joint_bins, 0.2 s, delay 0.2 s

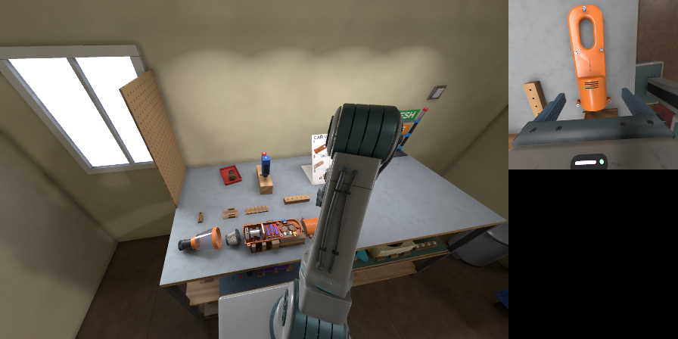R joints 25 25 -12 122 3 31 -126, 398 -249 888, -2 -6 -100, -100 2 2, 107. Torso joints 507. Base. Head -10 40. Camera 7 135 1528, 75 -13 -64, -17 -99 0

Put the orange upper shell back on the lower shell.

129 136 126 126 135 125 119 247 128 128 128 128 128 128
